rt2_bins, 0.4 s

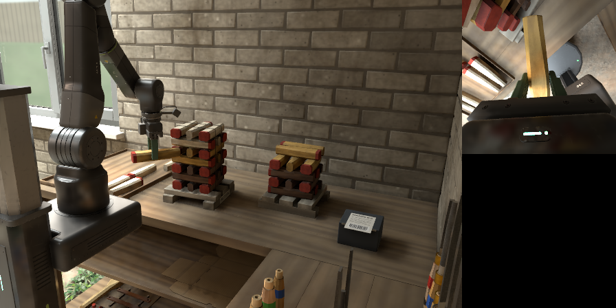R 355 -24 220, 0 1 -100, -61 -79 -1, 39. Base. Camera -689 -893 625, 84 45 -29, 48 -88 1

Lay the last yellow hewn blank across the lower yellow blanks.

0 149 58 145 127 128 94 194 128 128 128
